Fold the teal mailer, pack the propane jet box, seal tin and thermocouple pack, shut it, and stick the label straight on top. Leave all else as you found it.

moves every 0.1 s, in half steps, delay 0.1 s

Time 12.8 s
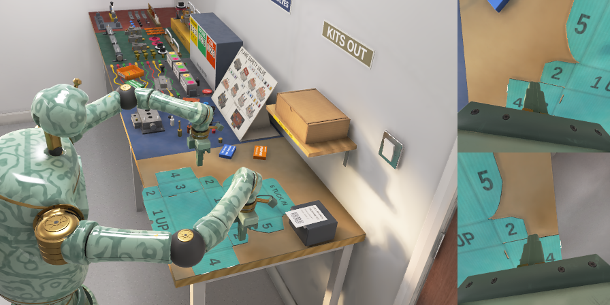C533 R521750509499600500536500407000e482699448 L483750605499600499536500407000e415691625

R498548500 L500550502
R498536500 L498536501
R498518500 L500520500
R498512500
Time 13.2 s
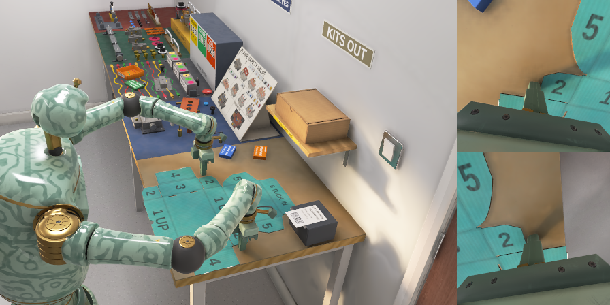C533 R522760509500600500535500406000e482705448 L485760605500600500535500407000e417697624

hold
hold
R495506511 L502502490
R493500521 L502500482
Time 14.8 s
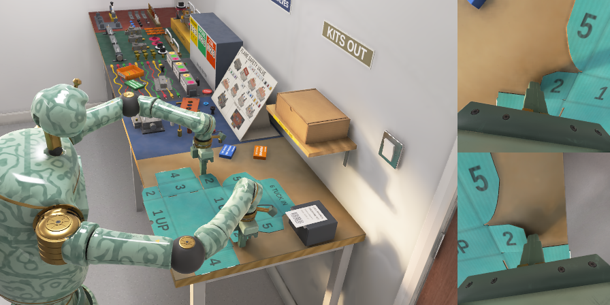C533 R521759511498600505535506407000e482704448 L485760604502600495535494407000e415697626

R492488515519500507500 L504486484481500493500
R492476515527500509500 L504476483472500489500
R490470522530500511500 L506472477470500489500
R487468530530500511500 L509468471470500489500
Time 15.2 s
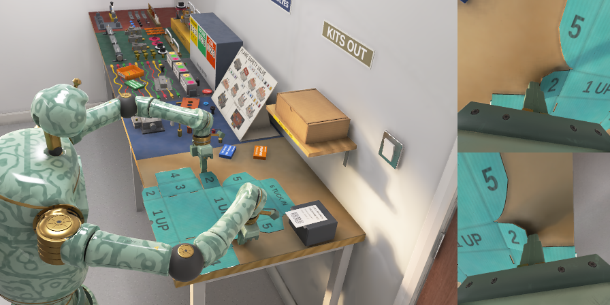C533 R520755514491597524534526410000e482707443 L486756601509597476535474410000e411700629

R485472537528500511500 L511470462472502489500
R480476547522500510500 L516476452477502492500
R478474556513500505500 L520474443486500497500
R474478566504500501500 L523476431e528484476
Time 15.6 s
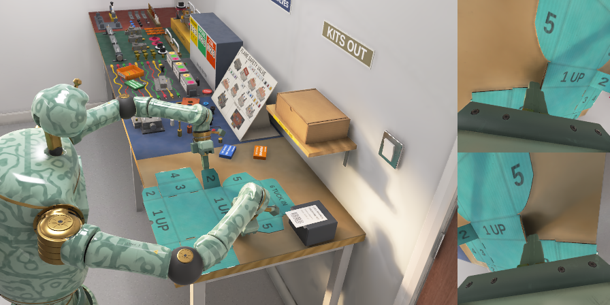C533 R516749524485591539532542415000e482708444 L490750591515591461532458415000e412701629

R476492564 L522492435502500500500
R479508554497500497500 L519508445506500501500
R480522547491500496500 L516522452510500502500
R484532539485500494500 L512534460514500503500
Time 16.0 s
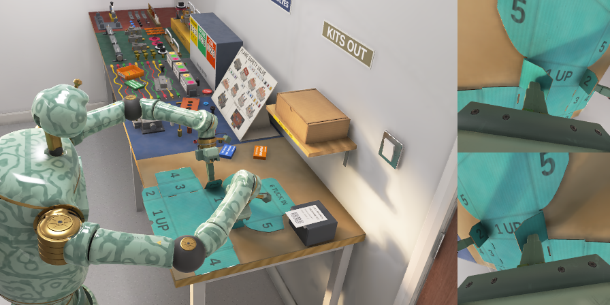C533 R512750536486592536533539414000e482708455 L495751578513593464533462413000e420700622

R489538528483500494500 L509540471515500506500
R492536517485500494500 L506536483515500506500
R496522507491500496500 L502520492510500502500
R498500500 L498498500506500499500
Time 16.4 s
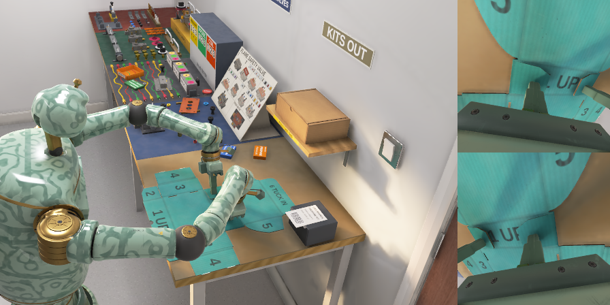C533 R510757541490596526534528410000e482708462 L496758574510596474534472410000e424701616

R503462486493500496500 L493462511508500502500
R511424472487500495500 L490426526513500505500
R513412456485500494500 L479412542515500506500
R508424440483500494500 L469424550517500506500
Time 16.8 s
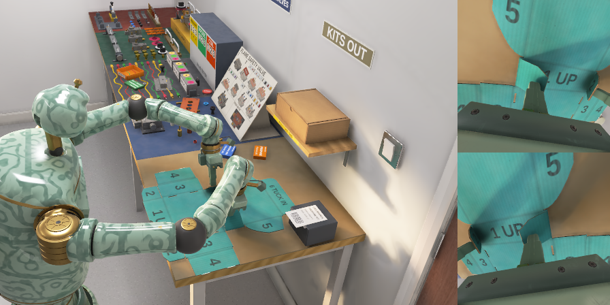C533 R512746537493598519535521409000e482702462 L495748578508598481535480408000e424695616

R486458429481500493500 L444458544518500509500
R460488420481500493500 L417488536518500509500
R442504418483500496500 L403504526517500506500
R432510422486500497500 L399510519513500505500
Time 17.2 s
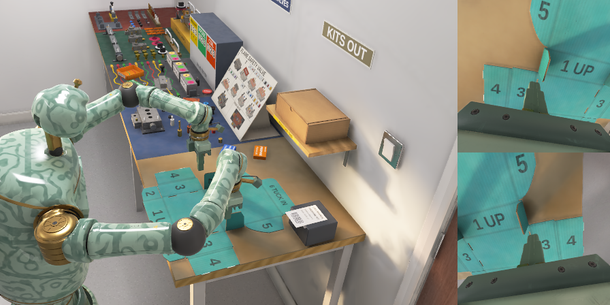C533 R505739518499600505535505407000e482692448 L478740587503600496535496407000e414684625

R427518429490500498500 L397518508509500506500
R423522434 L399522500
R420524438 L400524498
R418524439 L398524496
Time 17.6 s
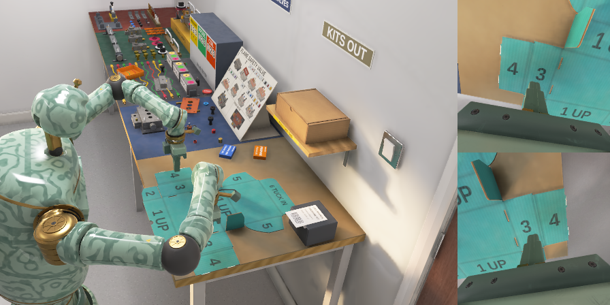C533 R489744504501600501535500406000e479692431 L456745588501600500536500407000e401684634

R422526440 L400528496
R427532443 L410534497
R450546459e485532461 L436546499
R475554475e491540477 L465554502
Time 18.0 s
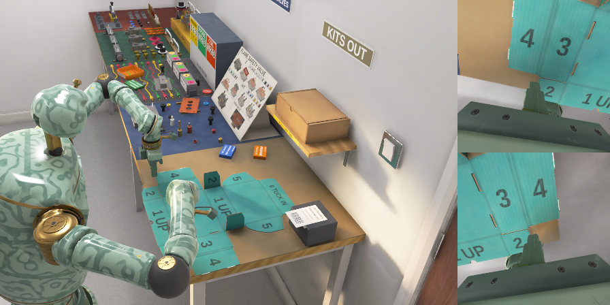C533 R476750493501600501535500406000e475693421 L439751587501600500535500406000e392686639

R490550489 L487550503
R495538497 L496538501
R496522499 L496520499
L498506500
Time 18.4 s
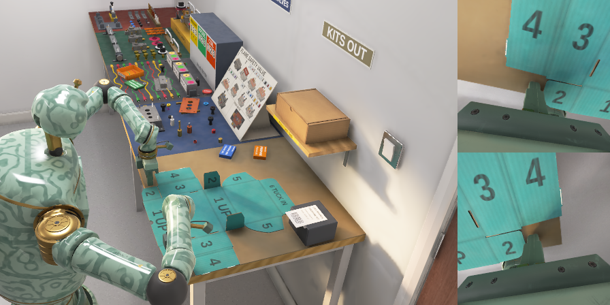C533 R474760491500600500535500406000e474701418 L436760588500600500535500406000e390692641

hold
hold
R496500509 L501504488
R494498515500498502500 L501502480500498500500
R497498512 L502500482
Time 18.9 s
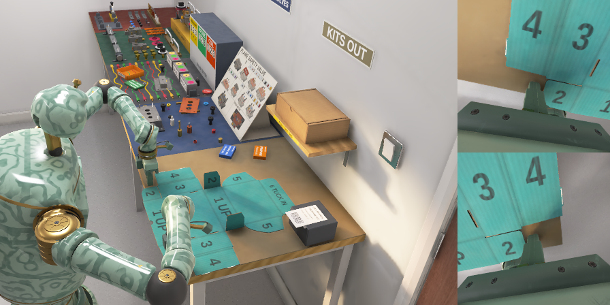C533 R473760491500600500535500406000e474701419 L436760587500600500535500407000e390692641

R499494504 L502496490
R498478501 L502480492
R497462505 L502462492
R493454511 L503454488
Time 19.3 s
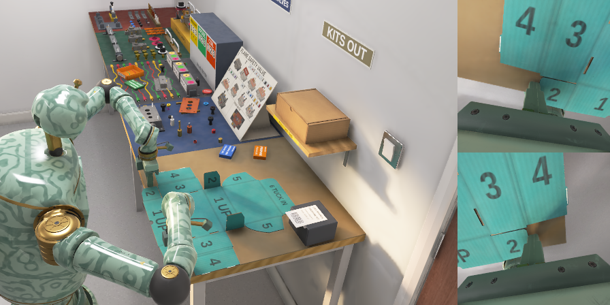C533 R473757493500600500536500407000e475698421 L437758584500600500536500407000e393689639

R494458515 L504456484
R500478502 L499476498
R506504485 L494504515
R505538479506500501500 L493538521494500499500
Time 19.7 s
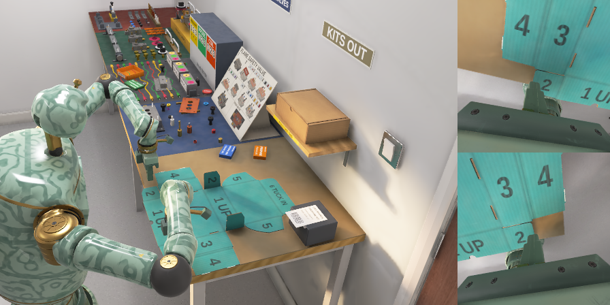C533 R472750495500600500536500407000e476694422 L438751583500600500536500407000e393686638

R504560483511500505500 L494560517489500495500
R500542498511500505500 L497544503489500495500
R495510511514500503500 L503510488487500495500
R492488515521500507500 L504488484480500491500
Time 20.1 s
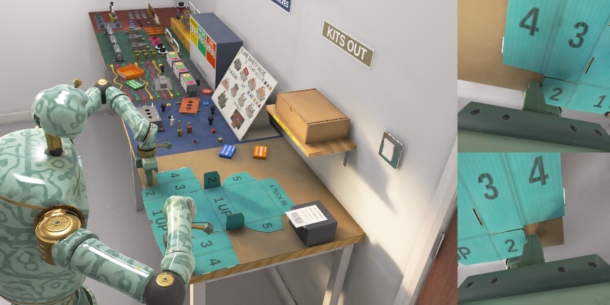C533 R473759493497600508536508407000e473703415 L437760585503600492536492407000e387694642

R493478513526502510500 L503478486474500490500
R492472517528502511500 L506470483472500489500
R490468522530500511500 L508468477470500489500
R489470530526500510500 L511470470474500490500
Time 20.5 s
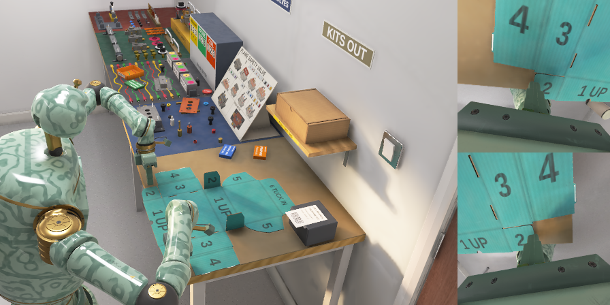C533 R472754496489596527534529411000e468704409 L438755582511596473535471411000e378697644

R484472539521500507500 L514472460479500493500
R479476554514500503500 L519476445486500497500
R476480564 L524480434e564480481
R477492562498500500500 L524492436502500500500
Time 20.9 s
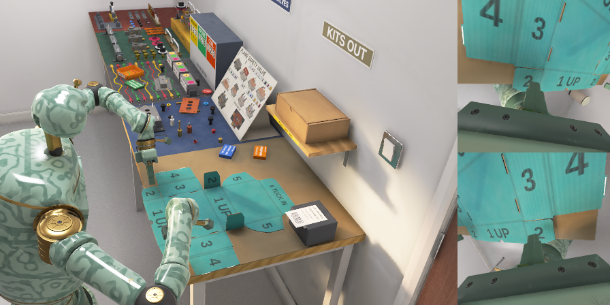C533 R468749505485591539533542415000e470705411 L441750573515591461533458415000e381697644

R479508554494500499500 L519508445504500501500
R482524547491500496500 L516524452510500502500
R485536537487500495500 L514536460514500503500
R490538526485500494500 L509538471515500506500
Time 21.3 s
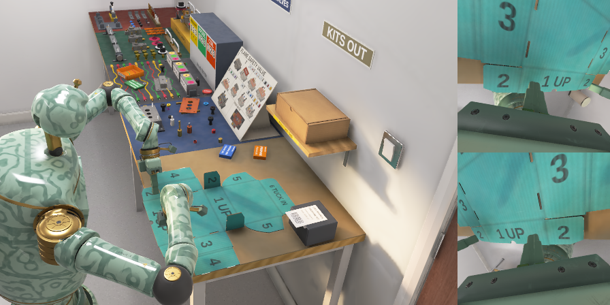C533 R464750517486593535533538414000e477704426 L446751561513593465533462414000e397694638

R492534517485500494500 L504534483515500506500
R494520507491500496500 L502520492510500502500
hold
hold
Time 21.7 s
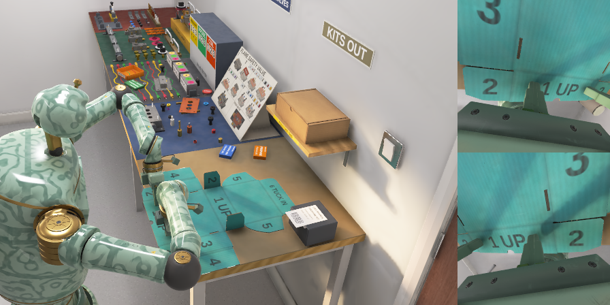C533 R462758521490596526534528410000e481705436 L448759556510596474535472410000e407693632

R500498500
L498500500
hold
hold
